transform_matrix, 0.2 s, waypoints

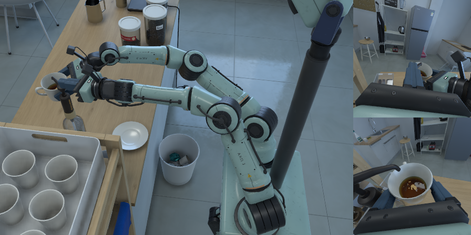R 709 -161 291, 79 39 -47, 44 -90 0, 83. L 643 -93 386, 96 -20 -19, -21 -98 0, 0. Camera 210 660 1166, 6 -65 -76, -99 -12 3
right matrix: 0.423 0.440 0.792 0.709 0.208 -0.898 0.388 -0.161 0.882 0.000 -0.471 0.291; gripper: 0.083
left matrix: 0.183 -0.206 0.961 0.643 -0.037 -0.979 -0.203 -0.093 0.982 0.002 -0.186 0.386; gripper: 0.000

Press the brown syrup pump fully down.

right matrix: 0.422 0.440 0.793 0.712 0.206 -0.898 0.388 -0.162 0.883 0.000 -0.470 0.291; gripper: 0.074
left matrix: 0.208 -0.210 0.955 0.645 -0.044 -0.978 -0.205 -0.093 0.977 0.001 -0.212 0.375
